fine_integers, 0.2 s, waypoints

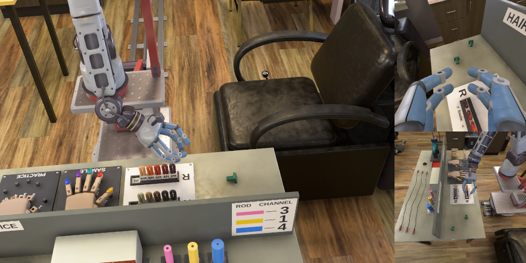R 713 277 134, 18 76 -63, 95 -29 -9, 27, tips 18 -22 146, 18 21 147, -18 22 147, -18 -22 146. Camera 1620 322 1077, -72 1 -69, 6 100 -5
71320,27722,13353,-19666,-13906,-8614,2730,1839,-2193,14644,1842,2137,14660,-1842,2228,14675,-1842,-2180,14631

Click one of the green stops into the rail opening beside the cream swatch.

72010,33377,12412,-18501,-14351,-9206,2735,1839,-2213,14669,1842,2172,14669,-1842,2279,14630,-1842,-2214,14640
